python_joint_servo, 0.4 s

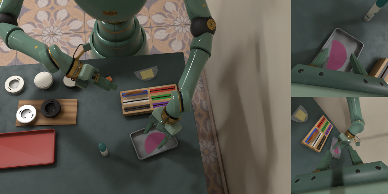R joints 64 26 -59 94 -113 60 -119, 538 33 209, 19 82 -53, 34 45 82, 50. L joints 62 26 -57 56 -125 64 -50, 663 189 30, 37 -41 -83, -74 -67 0, 66. Torso joints 327. Camera 1023 150 1191, -42 0 -91, -2 100 1
right.servo_j([1.117, 0.456, -1.024, 1.645, -1.971, 1.053, -2.083])
right.gripper.move(0.050)
left.servo_j([1.077, 0.459, -0.989, 0.975, -2.174, 1.115, -0.869])
left.gripper.move(0.066)
torso.move(0.327)

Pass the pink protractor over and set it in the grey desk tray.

left.servo_j([1.138, 0.590, -1.007, 1.201, -2.195, 1.242, -0.770])
